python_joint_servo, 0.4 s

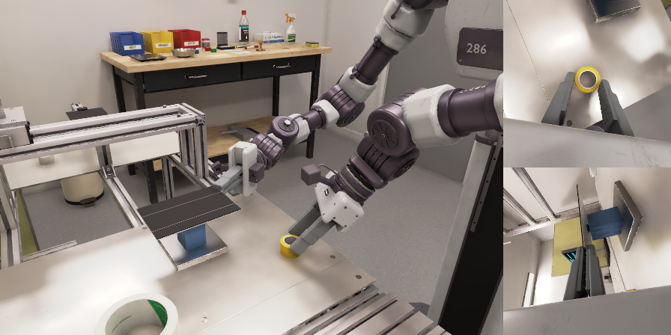R joints -1 32 -7 90 -19 16 118, 581 -250 83, 87 50 0, 0 0 -100, 2. L joints 77 6 -114 100 -38 -47 132, 501 -106 22, 50 -35 -79, -57 -82 0, 39. Torso joints 752. Camera 850 294 419, -49 -76 -43, -84 54 0
right.servo_j([-0.023, 0.564, -0.121, 1.573, -0.323, 0.286, 2.061])
right.gripper.move(0.002)
left.servo_j([1.336, 0.097, -1.988, 1.737, -0.670, -0.826, 2.309])
left.gripper.move(0.039)
torso.move(0.752)

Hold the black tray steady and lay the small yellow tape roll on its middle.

right.servo_j([-0.023, 0.563, -0.121, 1.572, -0.323, 0.289, 2.060])
right.gripper.move(0.000)
left.servo_j([1.426, 0.087, -1.906, 1.797, -0.846, -0.782, 2.452])
left.gripper.move(0.000)
